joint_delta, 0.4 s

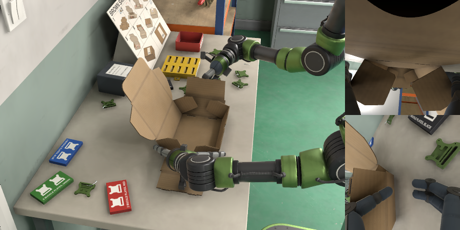R joints 32 2 79 85 -100 58, 517 -239 47, 49 59 -64, 2 -74 -67, 36, tips 0 -27 130, 12 26 131, -12 26 131. L joints 6 -6 86 69 -50 166, 482 61 22, 2 -86 -50, 100 2 0, 126, tips 0 102 127, 12 -103 129, -12 -102 129. Torso joints 686. Base. Camera 278 985 868, 21 -77 -60, -97 -26 -1

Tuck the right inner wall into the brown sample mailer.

R473483524540530518499t500500500i500500500m500500501 Lt500501500i500501500m500499500 B500500500
